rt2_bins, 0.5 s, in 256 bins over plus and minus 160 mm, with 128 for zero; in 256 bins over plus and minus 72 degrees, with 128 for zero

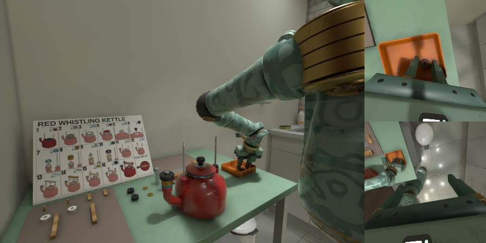R 381 -297 410, 3 1 -100, -1 -100 -1, 110. L 441 -91 21, 40 -18 -90, -41 -91 0, 33. Base. Camera -42 570 345, 83 -54 -13, -54 -84 0

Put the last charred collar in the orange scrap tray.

0 128 128 128 128 128 128 0 127 135 173 128 128 134 179 128 128 128
